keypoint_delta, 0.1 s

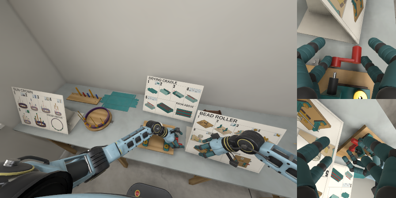R 287 591 196, -35 91 21, -84 -20 -51, 50, tips 19 -33 131, 19 33 131, -19 34 131, -19 -33 131. L 192 672 265, 75 66 -7, -9 0 -100, 66, tips 19 41 131, 19 -41 131, -19 -33 134, -19 33 135. Base. Camera 761, 0 74 68, 100 0 0

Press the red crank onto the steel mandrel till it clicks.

R500500500504501503496499499i500500499m500500500r500500501 L500504499500500499501500498t500500500i500500500m500509499r500490499 B500500500
